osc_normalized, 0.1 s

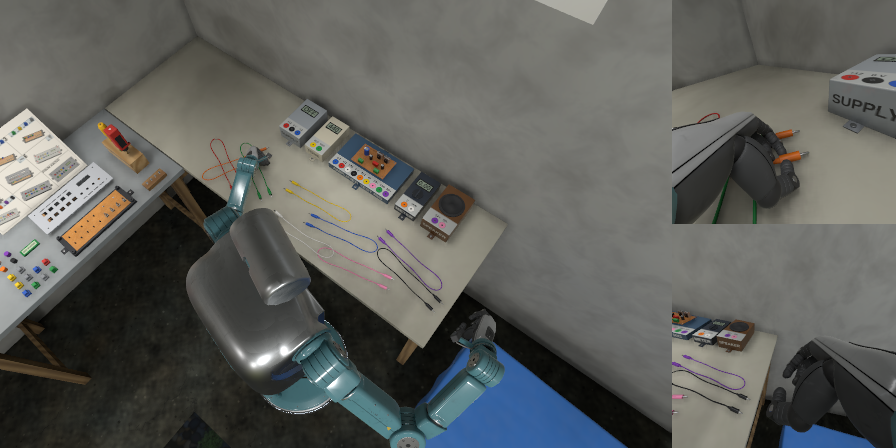R 450 -379 263, -1 50 -87, 100 2 0, 9, tips 18 30 107, 18 64 108, 6 43 74. L 378 657 -4, 50 -4 -86, -7 -100 0, 1, tips 18 -34 105, 19 -58 107, 6 -43 71. Base. Camera 3 -403 1527, 25 37 -90, 79 -61 -3

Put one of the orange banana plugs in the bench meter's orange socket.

[0.000, 0.000, 0.000, 0.000, 0.000, 0.000, 0.82, 0.000, 0.000, 0.000, 0.000, 0.000, 0.000, 0.000, 0.000, 0.000, 0.005, -0.002, 0.013, 0.000, 0.000, 0.000, 1.00, 0.000, 0.000, 0.000, 0.000, 0.000, 0.000, 0.000, 0.000, 0.000, 0.000, 0.000, 0.000]
